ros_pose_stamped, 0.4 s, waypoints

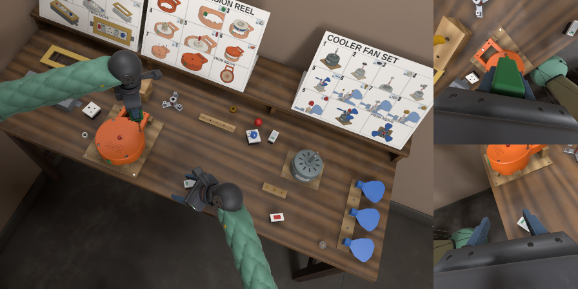R 670 -23 101, 7 72 -69, 99 -11 0, 72. L 805 211 214, -1 0 -100, -80 -61 1, 42. Base. Camera 350 -184 1201, 42 10 -90, 41 -91 9
right_pose: {position: {x: 0.6701, y: -0.0235, z: 0.1012}, orientation: {x: -0.685, y: -0.613, z: -0.292, w: 0.265}}
right_gripper: {position: 0.0716}
left_pose: {position: {x: 0.8054, y: 0.2114, z: 0.2139}, orientation: {x: 0.896, y: -0.444, z: -0.003, w: 0.002}}
left_gripper: {position: 0.0418}
base: {forward: 0.0000, left: 0.0000, turn_left: 0.000}

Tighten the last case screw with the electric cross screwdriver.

right_pose: {position: {x: 0.6701, y: -0.0234, z: 0.1012}, orientation: {x: -0.685, y: -0.614, z: -0.291, w: 0.264}}
left_pose: {position: {x: 0.8035, y: 0.2117, z: 0.2093}, orientation: {x: 0.896, y: -0.444, z: 0.002, w: 0.000}}
left_gripper: {position: 0.0317}
